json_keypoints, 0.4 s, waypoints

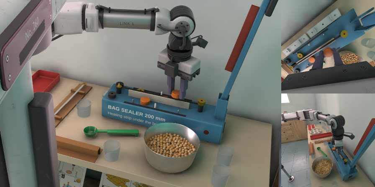R 673 -411 130, 10 -7 -99, -59 -81 -1, 29. Base. Camera -300 -310 710, 85 0 -52, 4 -100 7
{"arm": {"points": [660.9, -403.4, 249.5, 687.7, -391.5, 130.6, 658.9, -430.9, 130.2]}, "base": [0.0, 0.0, 0.000]}

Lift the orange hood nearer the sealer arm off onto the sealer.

{"arm": {"points": [656.1, -384.5, 228.0, 675.8, -379.3, 109.3, 670.5, -398.6, 109.3]}, "base": [-0.1, 0.1, 0.000]}
